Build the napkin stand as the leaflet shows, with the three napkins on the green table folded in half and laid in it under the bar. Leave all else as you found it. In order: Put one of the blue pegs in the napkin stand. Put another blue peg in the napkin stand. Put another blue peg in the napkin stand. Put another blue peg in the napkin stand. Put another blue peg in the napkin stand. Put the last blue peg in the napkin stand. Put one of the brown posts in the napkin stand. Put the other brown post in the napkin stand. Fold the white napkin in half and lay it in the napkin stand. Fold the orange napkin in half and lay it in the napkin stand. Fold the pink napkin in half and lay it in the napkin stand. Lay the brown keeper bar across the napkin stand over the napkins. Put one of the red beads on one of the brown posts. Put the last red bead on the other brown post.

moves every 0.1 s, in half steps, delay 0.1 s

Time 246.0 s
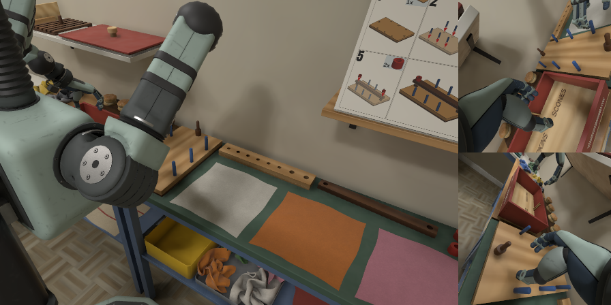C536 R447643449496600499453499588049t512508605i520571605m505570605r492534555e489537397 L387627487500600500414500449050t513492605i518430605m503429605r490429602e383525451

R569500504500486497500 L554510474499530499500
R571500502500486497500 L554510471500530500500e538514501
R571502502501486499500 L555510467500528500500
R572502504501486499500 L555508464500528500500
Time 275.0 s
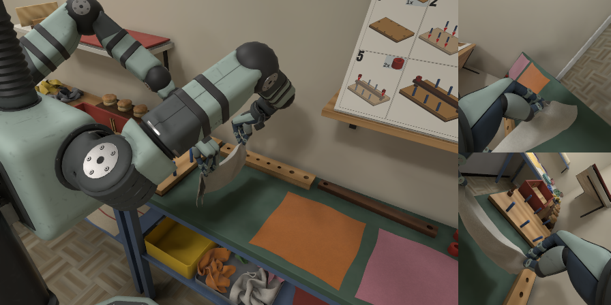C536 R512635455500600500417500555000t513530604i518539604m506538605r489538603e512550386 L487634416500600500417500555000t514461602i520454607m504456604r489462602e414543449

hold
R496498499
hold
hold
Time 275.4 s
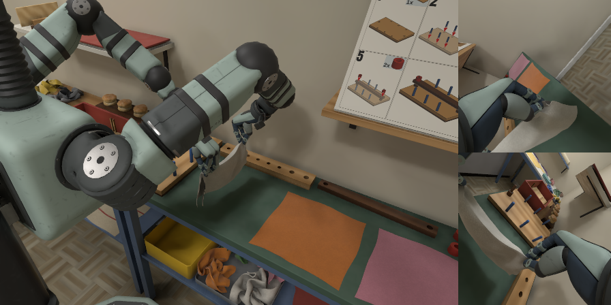C536 R512635455500600500417500555000t513530604i518539604m506538605r489538603e512550386 L487634416500600500417500555000t514461602i520454607m504456604r489462602e414543449

hold
hold
hold
hold
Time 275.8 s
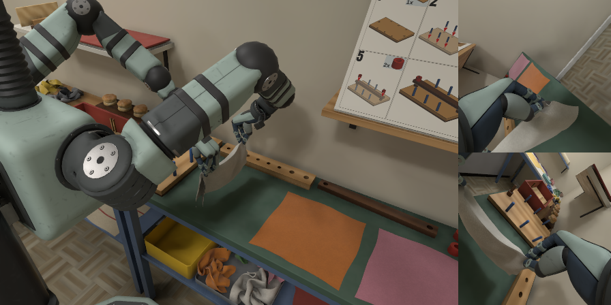C536 R512635455500600500417500555000t513530604i518539604m506538605r489538603e512550386 L487634416500600500417500555000t514461602i520454607m504456604r489462602e414543449

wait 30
L497498500
R497494500 L496494501
R497492503 L496492504
R496488507 L496488504
R494484509 L494484506
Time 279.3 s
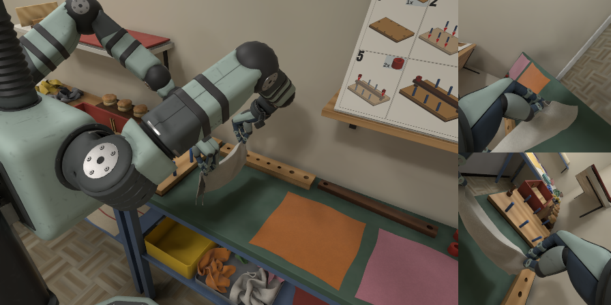C536 R512634455500600500417500555000t513530604i518539604m506538605r489538603e511550386 L487633417500600500416500555000t514461602i520454607m504456604r489462602e413542449

R494478511 L493480510
R496474513 L492476511
R496472516 L493472513
R494470517 L492470514
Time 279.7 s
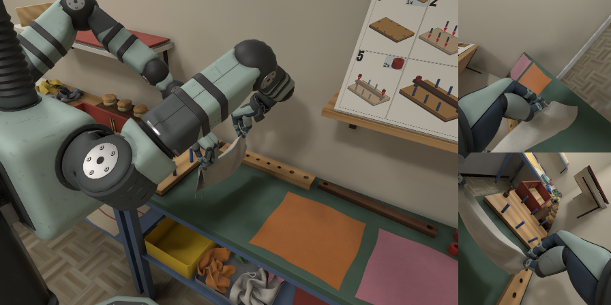C536 R512630458500600500417500555000t513530604i518539604m506538605r489538603e510549387 L486628419500600500416500555000t514461602i520454607m504456604r489462602e410539450

R493468518 L493470516
R493468518 L492468517
R494468517 L492468514
R494470517 L490472513
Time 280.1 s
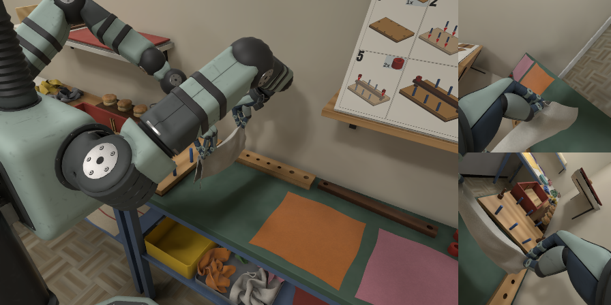C536 R511623462500600500417500555000t513530604i518539604m506538605r489538603e509549388 L485622423500600500416500555000t514461601i520454607m504456604r489462602e405535450

R494474514 L493474513
R494478511 L494478511
R496482510 L494482509
R496484507 L496484507
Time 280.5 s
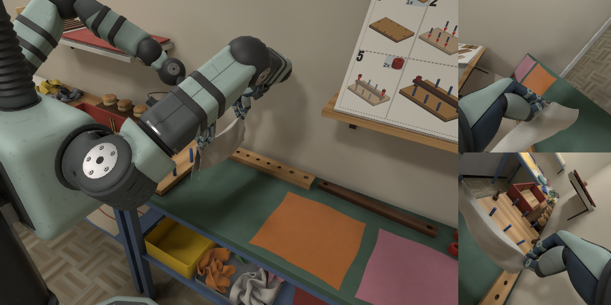C536 R510618466500600500417500555000t513530604i518539604m506538605r489538603e508549390 L484617425500600500417500555000t514461601i520454607m504456604r489462602e402533450

R497488506 L496488504
R497492503 L496492501
R497494500 L496496501
R497496500
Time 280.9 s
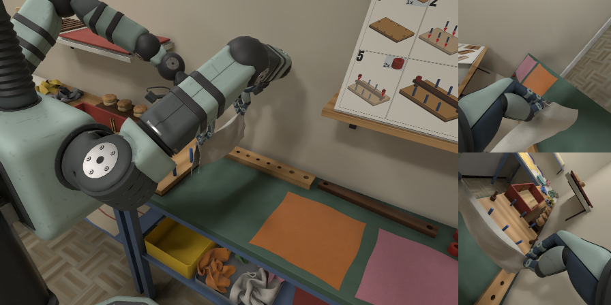C536 R510616467500600500417500555000t513530604i518539604m506538605r489538603e508549390 L483614427500600500416500555000t514461601i520454607m504456604r489462602e401533450

hold
L499498499
hold
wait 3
B500501500
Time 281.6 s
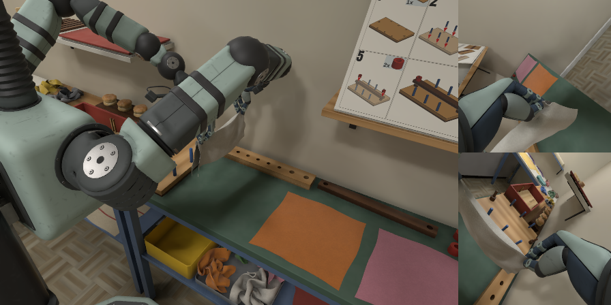C536 R510616467500600500417500555000t513530604i518539604m506538605r489538603e508549390 L484614427500600500416500555000t514461601i520454607m504456604r489462602e401533450

B501509500
B502523500
B502538500
B503549501
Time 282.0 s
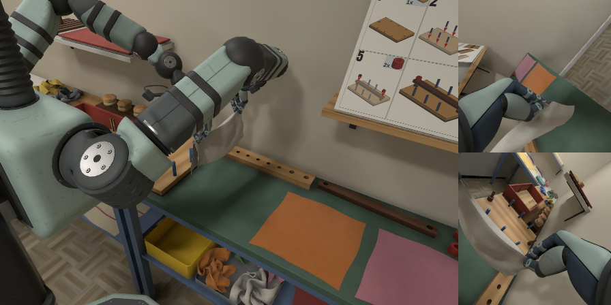C536 R504616472499600500417499555000t513530604i518539604m506538605r489538603e500549396 L477615431499600500417499555000t514461602i520454607m504456604r489462602e394533456

B504555501
B504556500
B503554500
B503546500
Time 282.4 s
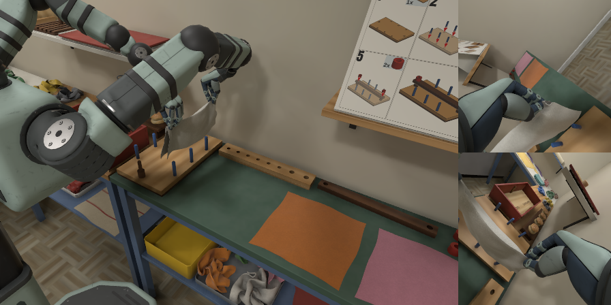C536 R483616488500600500416500555000t513530604i518539604m506538605r489538603e481549411 L456614448500600500416500555000t514461601i520454607m504456604r489462602e374533471

B503534500
B502520501
hold
hold
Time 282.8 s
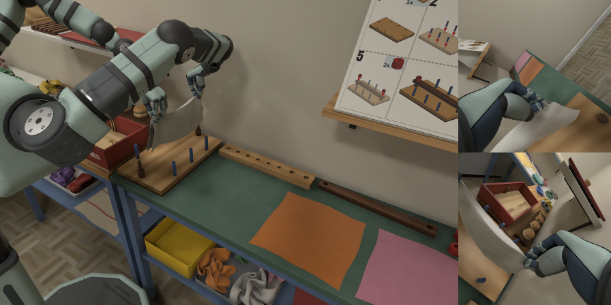C536 R474616495500600500416501555000t513530604i518539604m506538605r489538603e473549417 L447614454500600500416500555000t514461601i520454607m504456604r489462602e366533477

R506500492501500501500
R497498497
hold
hold
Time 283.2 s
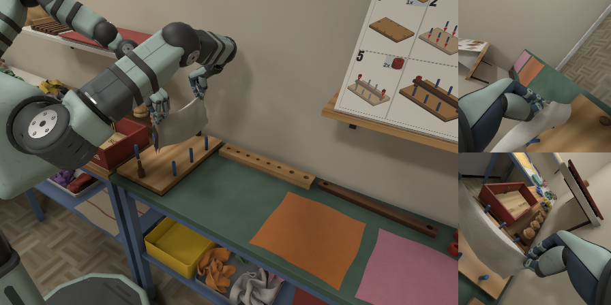C536 R476616494500600500416500555000t513530604i518539604m506538605r489538603e473549417 L449614453500600500416500555000t514461602i520454607m504456604r489462602e367533477

hold
hold
hold
hold
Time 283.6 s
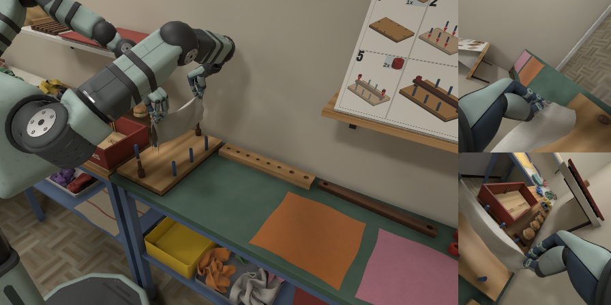C536 R475616494500600500416500555000t513530604i518539604m506538605r489538603e473549417 L449614453500600500416500555000t514461601i520454607m504456604r489462602e366533477

hold
hold
hold
hold
